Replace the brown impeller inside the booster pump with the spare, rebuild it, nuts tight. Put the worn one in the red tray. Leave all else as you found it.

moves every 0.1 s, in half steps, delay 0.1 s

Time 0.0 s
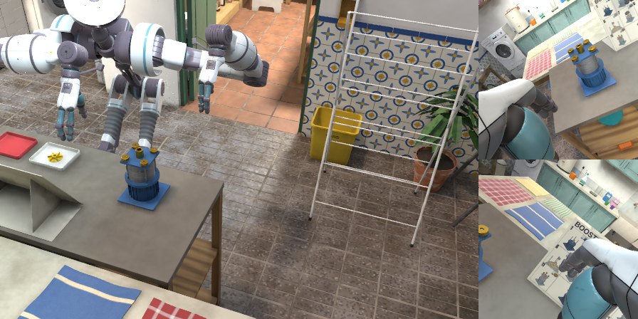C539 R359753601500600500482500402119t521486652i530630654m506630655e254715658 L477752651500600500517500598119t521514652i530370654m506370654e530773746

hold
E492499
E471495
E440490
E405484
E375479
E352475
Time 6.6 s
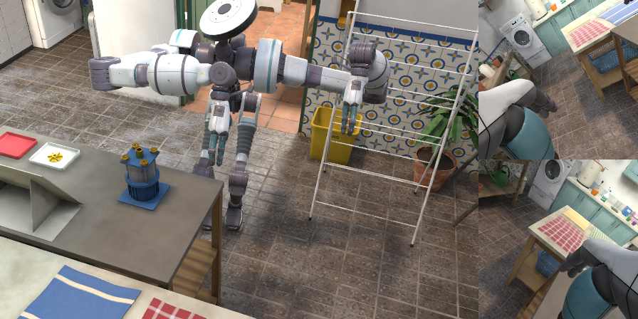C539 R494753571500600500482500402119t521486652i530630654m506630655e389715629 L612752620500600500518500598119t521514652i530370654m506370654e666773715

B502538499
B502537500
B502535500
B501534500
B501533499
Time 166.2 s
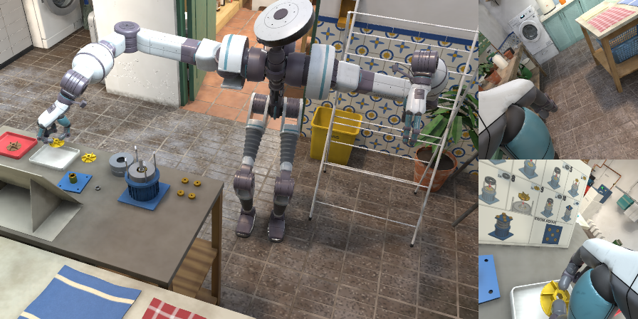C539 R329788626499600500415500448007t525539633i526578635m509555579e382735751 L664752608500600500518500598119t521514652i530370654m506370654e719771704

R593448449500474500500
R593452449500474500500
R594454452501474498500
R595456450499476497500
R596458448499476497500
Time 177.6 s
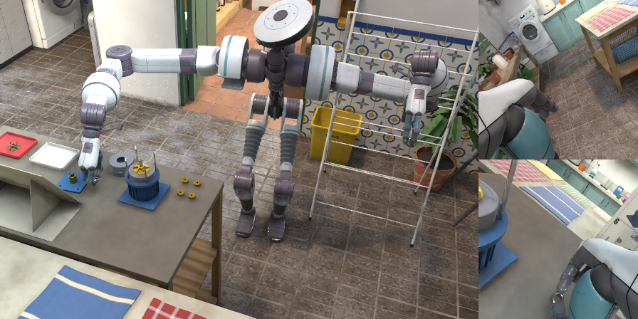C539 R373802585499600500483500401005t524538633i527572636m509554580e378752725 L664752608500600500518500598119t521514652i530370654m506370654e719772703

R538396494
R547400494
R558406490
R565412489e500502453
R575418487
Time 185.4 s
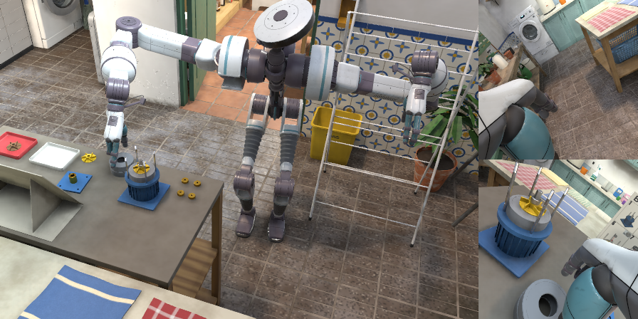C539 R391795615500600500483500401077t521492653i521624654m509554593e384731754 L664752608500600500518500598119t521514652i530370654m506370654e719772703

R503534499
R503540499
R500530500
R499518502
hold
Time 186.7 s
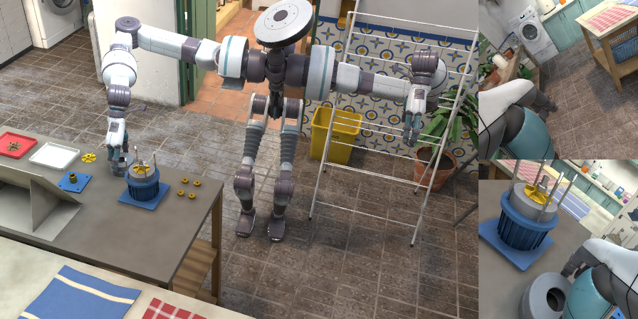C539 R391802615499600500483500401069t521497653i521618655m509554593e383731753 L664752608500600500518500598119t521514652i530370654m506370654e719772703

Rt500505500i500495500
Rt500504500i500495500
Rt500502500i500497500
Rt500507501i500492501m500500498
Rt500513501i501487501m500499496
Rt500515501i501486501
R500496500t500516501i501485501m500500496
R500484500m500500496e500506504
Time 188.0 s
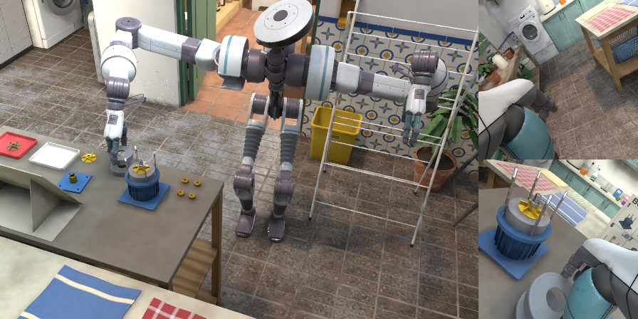C539 R391791615499600500483500401060t521503653i521612655m509554584e384732754 L664752608500600500518500598119t521514652i530370654m506370654e719772703

R519390474m500500497
R526394464501504498500t501515501m500501498
R535400450500506500500
R543410438502508501500
R553428426502510501500m500501499
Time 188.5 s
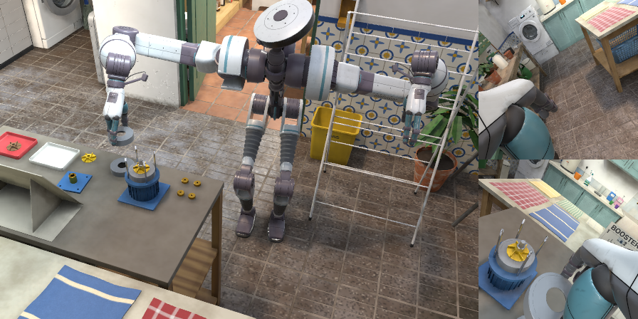C539 R397763608500600499479499402061t521502653i521611655m509555580e380738742 L664752608501600500518500598119t521514652i530370654m506370654e719772703

R562446416502510501500e490562336
R566468412502510501500
R566484412499510502500
R559508422499510502500
R547524438499508502500
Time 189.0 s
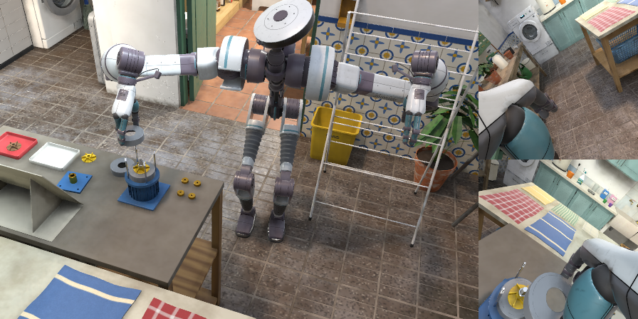C539 R411751588501600500471500404061t521502653i521611655m509556579e378752705 L664752608501600500518500598119t521514652i530370654m506370654e719772703

R530532459500506500500
R516532481500504500500
R504524495
hold
hold
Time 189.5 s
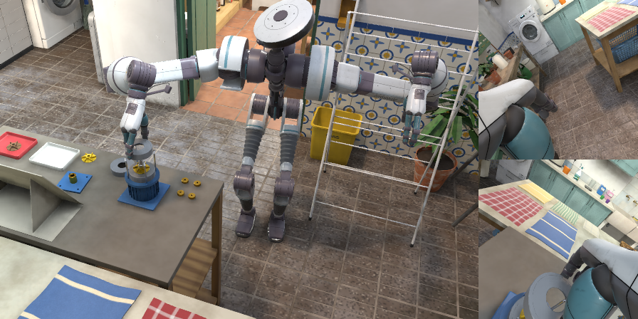C539 R418758579500600500466501406061t521502653i521611655m509556579e380757694 L664752608501600500518500598119t521514652i530370654m506370654e719772703

hold
hold
R500502500
R501506503
R500510504
R499512502
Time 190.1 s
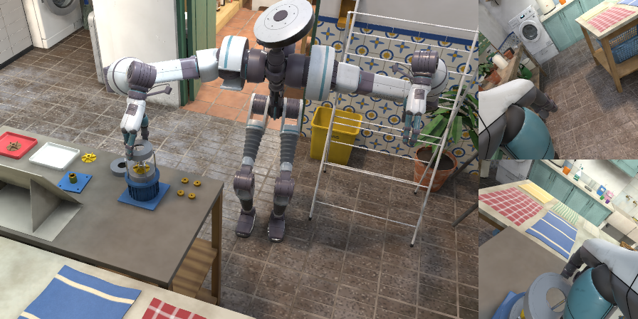C539 R418758579500600500466500406061t521502653i521611655m509556579e380757695 L664752608500600500518500598119t521514652i530370654m506370654e719772703

R500512500
R500510500
R500508500
R500508500
R500508500
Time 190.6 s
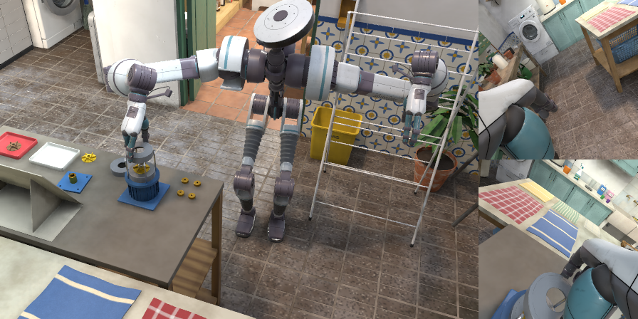C539 R418761579500600500466500406061t521502653i521611655m509556579e380757696 L664752608500600500518500598119t521514652i530370654m506370654e719772703

hold
hold
hold
R500522500
R499546502
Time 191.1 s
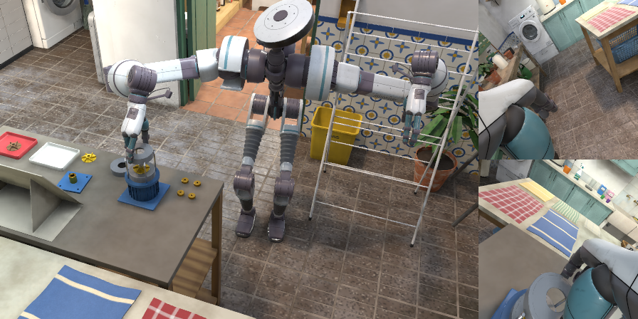C539 R418762579500600500466500406061t521502653i521611655m509556579e380757697 L664752608500600500518500598119t521514652i530370654m506370654e719772703

R499564502
R502562501e496504527
R502552501
R500538500
R500520500
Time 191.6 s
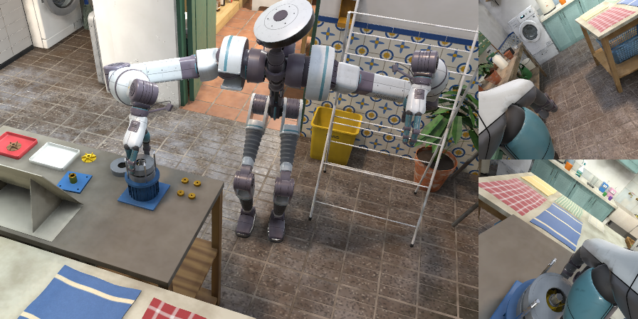C539 R418776579500600500466500406061t521502653i521611655m509556579e379759702 L664752608500600500518500598119t521514652i530370654m506370654e719772703

hold
hold
hold
R500500500
Rt500515501
hold
hold
R500500500
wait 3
Rt499511501i501490501
Rt500503500i500497500
Rt500499500i500501500
hold
Rt500499500i500501500
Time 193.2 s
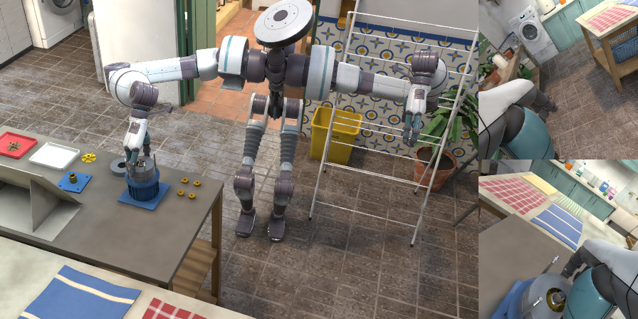C539 R418778579500600500466500406064t521500653i521613654m509556579e379759703 L664752608500600500518500598119t521514652i530370654m506370654e719772703

Rt500499500
Rt500497500i500503500
Rt500493500i500509500m500499505
Rt500491500i500511500m500498509
Rt501492499i501509499m500498509
Rt501497500m500500508
Rm500501505
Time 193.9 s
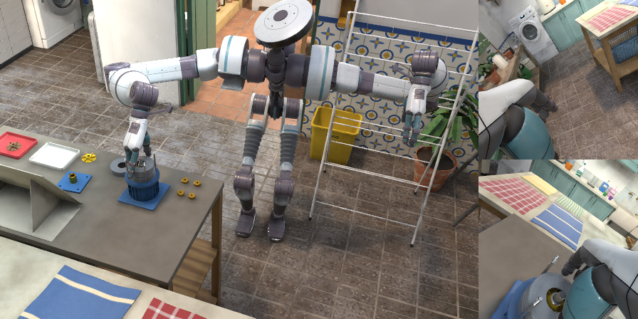C539 R418778579500600500466500406080t521490653i521625654m509553588e379759703 L664752608500600500518500598119t521514652i530370654m506370654e719772703

Rm500501504
hold
hold
R500480500t500503500i500494501
R500456500t499506500i499491501
R500428500t499509500i499488501
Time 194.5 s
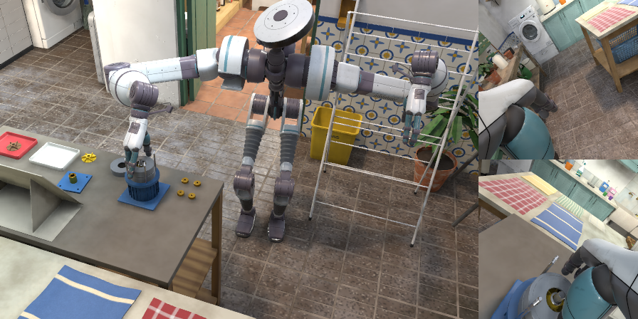C539 R418777579500600500466500406079t522491653i522625654m509554593e379759702 L664752608500600500518500598119t521514652i530370654m506370654e719772703

R500414500t500510500i500489500
R496420503500498500500t500511500i500489500
R489436508500496500500t500511500i500489498
R469464523502494501500t500510499i501489492
R448484540500492500500t501510494i502490487
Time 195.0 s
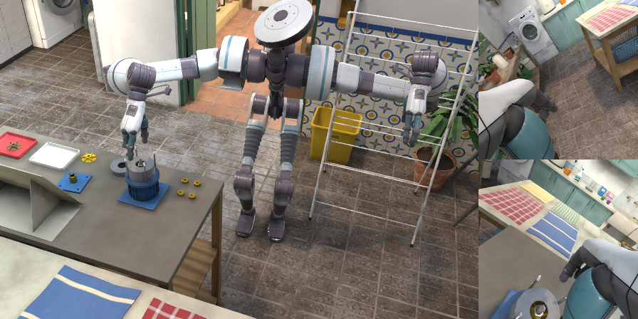C539 R417759580500600500468500405054t521506653i521606654m509555593e380757697 L664752608500600500518500598119t521514652i530370654m506370654e719772703

R430508555500490500500t502511486i503491483
R420526566500490500500t502511482i502491488
R417542567500490500500i502491494
R417548567500492500500t500506492i500496498
R418552565501492498500i500496500
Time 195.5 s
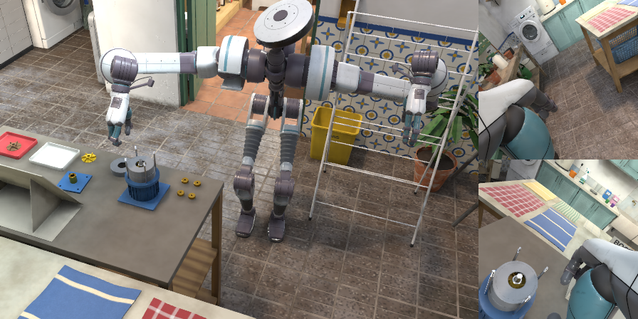C539 R401761593499600500476500403029t524523636i525589635m509555593e377750720 L664752608500600500518500598119t521514652i530370654m506370654e719772703

R419554563499492497500t500503499i500497500e517436614
R422558562498490499500e522440599
R422560562498492499500t500503500e523450586
R422564562500492500500t500502500
R422562561500492500500t500503499i500497499m500500499
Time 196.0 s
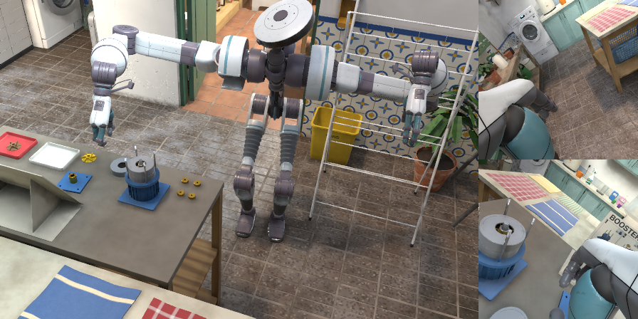C539 R381775609499600500483500401022t524527633i525585635m509555593e381735747 L664752608500600500518500598119t521514652i530370654m506370654e719772703

R423566559500492500500t500501500i500500499m500500501
R426566558500492500500
R429568557500492500500t500502501i500502501m500500501
R435566553500492500500t500502500
R446562543500492500500
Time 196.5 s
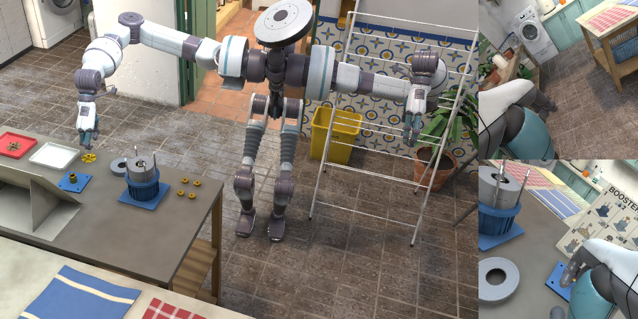C539 R362791624499600500490500400019t524530633i525585635m509554593e386728760 L664752608500600500518500598119t521514652i530370654m506370654e719772703

R458554533500492500500e502512510
R476544517500494500500
R492534507
R499518502
hold
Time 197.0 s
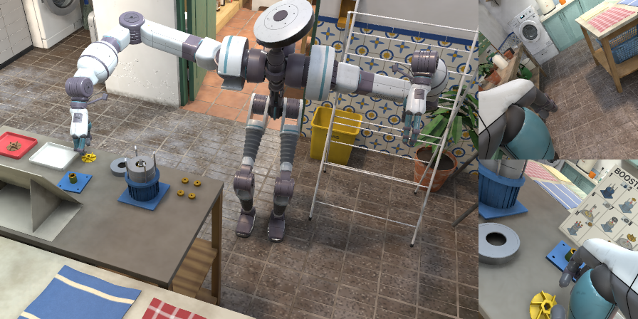C539 R353804631500600500496500400018t524532633i526585636m509554593e387729762 L664752608500600500518500598119t521514652i530370654m506370654e719772703

R500500500
hold
hold
R500514500500502500500
R502528501
R501540503500504500500
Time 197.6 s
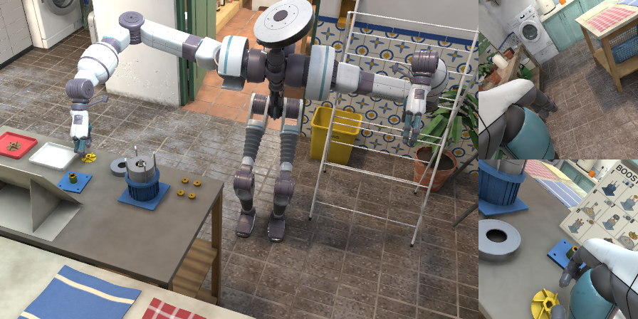C539 R353806631500600500495500400018t524532633i526585636m509554593e387729762 L664752608500600500518500598119t521514652i530370654m506370654e719772703

R500538500
R500532500
R500524500
hold
hold
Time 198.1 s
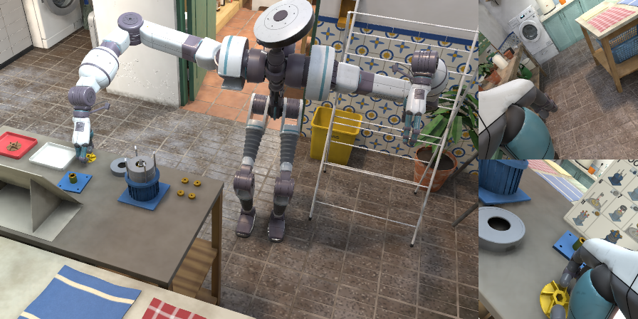C539 R353814631500600500494500400018t524532633i526585636m509554593e386729760 L664752608500600500518500598119t521514652i530370654m506370654e719772703

hold
R500500500
hold
Rt500503500i500496500
Rt500504500i500495500
Rt500504500i500495500
Rt500503500i501495500
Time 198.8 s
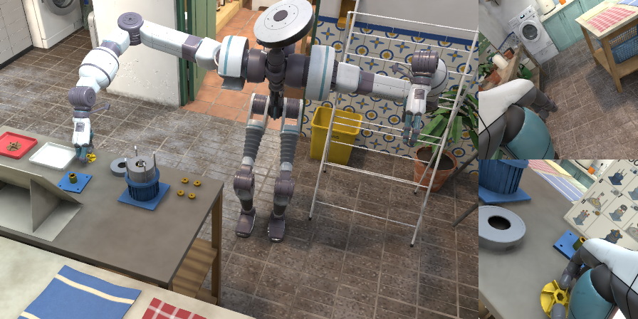C539 R353814631500600500494500400013t524534633i526581636m509554593e386729760 L664752608500600500518500598119t521514652i530370654m506370654e719772703

Ri501495500
Rt500497500i500499500
Rt500499499i500498498m500500499
Rt500502499i500497498m500499496
Ri501496498
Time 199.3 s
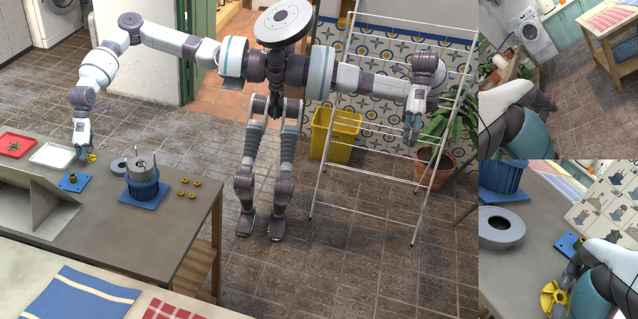C539 R353814631500600500494500400012t524534633i526578635m509555593e386729760 L664752608500600500518500598119t521514652i530370654m506370654e719772703

Rt500501500i500499500m500500496
Rt500502500i500498500m500500496
R500500500t500502499m500500496
R500498500i500497499m500500496
R500494500
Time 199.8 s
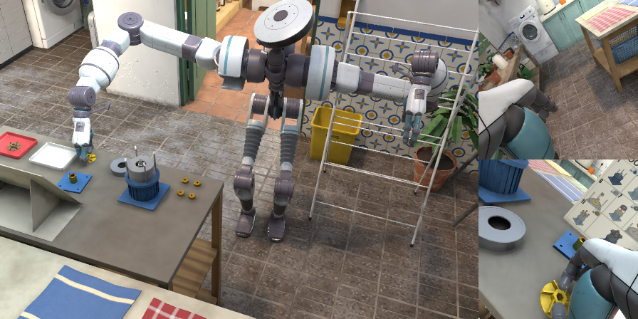C539 R353814631500600500494500400010t524535633i526577635m509554586e386729760 L664752608500600500518500598119t521514652i530370654m506370654e719772703

R500488500
R500482500
R500470500
R501456498
R511438492
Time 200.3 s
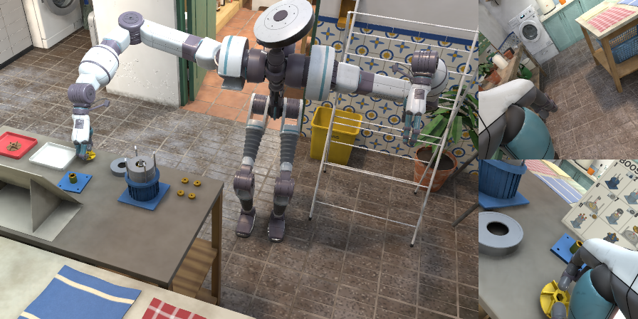C539 R353809631499600500494500400010t524536633i526577635m509554584e386729761 L664752608500600500518500598119t521514652i530370654m506370654e719772703

R526424479
R543418465
R557420454501502498500e492506480
R566424445e488514474
R570430442500502500500t501503499i501496499m500501499e485518466
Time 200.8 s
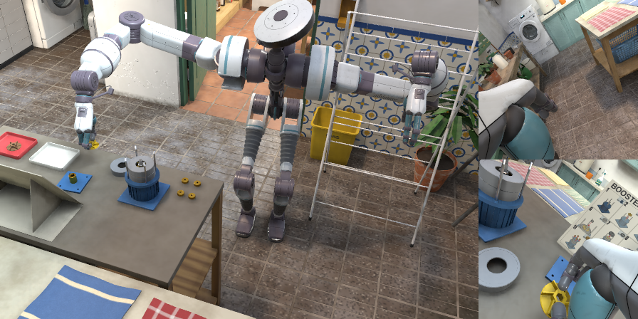C539 R362791624500600500493500400010t524536633i526577635m509554584e386728760 L664752608501600500518500598119t521514652i530370654m506370654e719772703

R572436441m500501498e482526458
R573438439500502500500t501504499i501495499m500501497
R576440439t500505498i500495498m500501497
R577444437m500500497
R579446436t500506497i501495497m500500498
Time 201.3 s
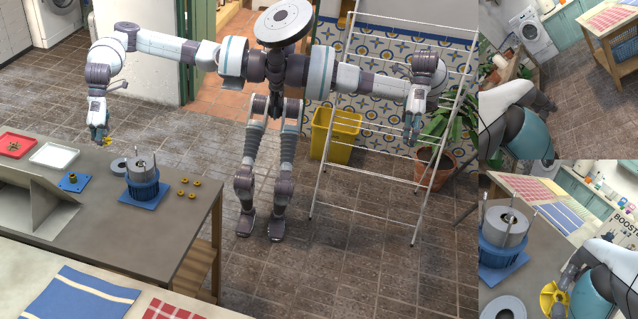C539 R380775609500600500491500400010t524535634i526576636m509556581e382734749 L664752608501600500518500598119t521514652i530370654m506370654e719772703

R579448436500502500500t500507497i501493497
R579452436
R580456434
R581458432500502500500
R581464432e502544379
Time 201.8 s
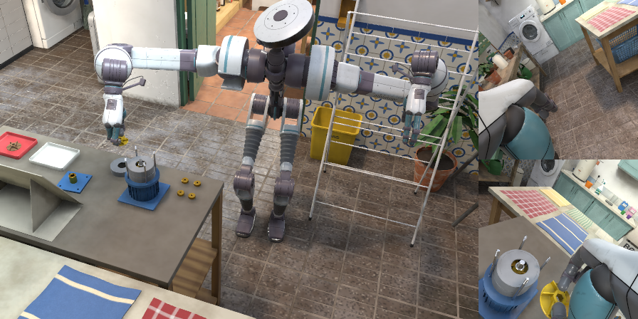C539 R400762593500600500490500400010t524536634i526576636m509555579e378747725 L664752608501600500518500598119t521514652i530370654m506370654e719772703

R576472439
R567484448
R552500460
R535518472500502500500
R518536486
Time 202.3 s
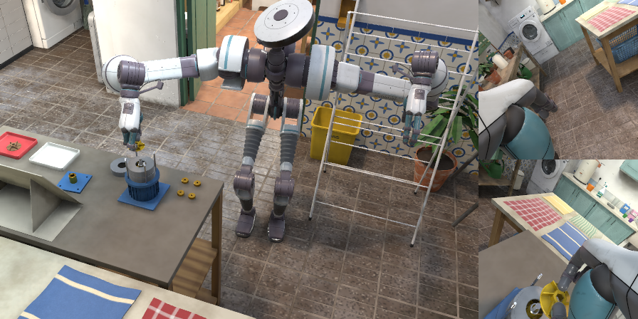C539 R417758579500600500489500401010t524536634i526576636m509555579e379756700 L664752608501600500518500598119t521514652i530370654m506370654e719772703

R506554496
R500554500
R500544500
R500526500
hold
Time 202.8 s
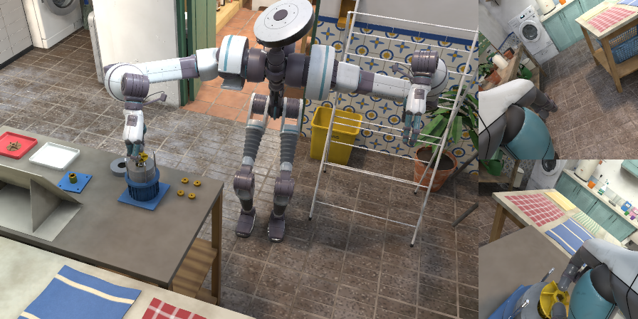C539 R418769578500600500488500401010t524536634i526576636m509555579e379759701 L664752608500600500518500598119t521514652i530370654m506370654e719772703

hold
R500500500
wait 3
R501502503500498500500
R500504504500496500500
R500506504
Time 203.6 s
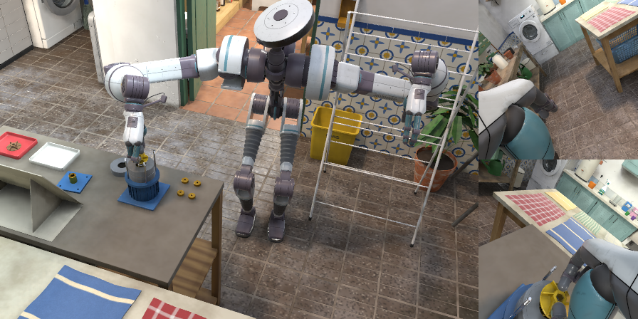C539 R418771579500600500489500401010t524536634i526576636m509555579e379759702 L664752608500600500518500598119t521514652i530370654m506370654e719772703

R499510502
R500512500
R500512500
R500512500
R500512500
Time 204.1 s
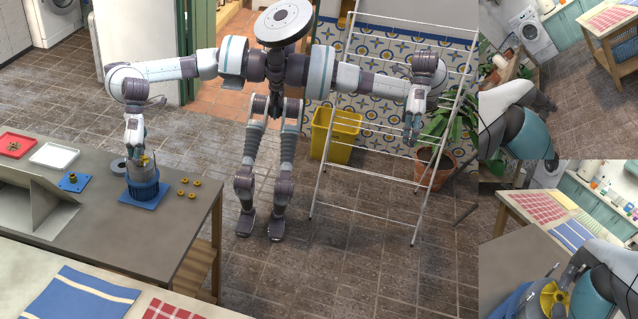C539 R418773579500600500490500400010t524536634i526576636m509555579e379759704 L664752608500600500518500598119t521514652i530370654m506370654e719772703

R500512500t502507497i501494497m500500499
R500512500
R500512500
hold
hold
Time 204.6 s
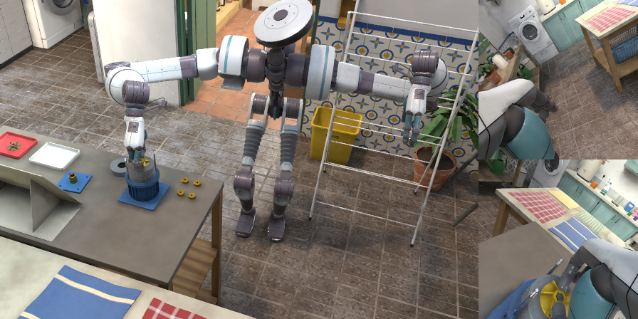C539 R418776579500600500490500400010t524536633i526576636m509555578e379759705 L664752608500600500518500598119t521514652i530370654m506370654e719772703

Rt501505498i501495498
Rt500501500i500499500
Rt500499500i500501500
hold
Rt500498500i500501500
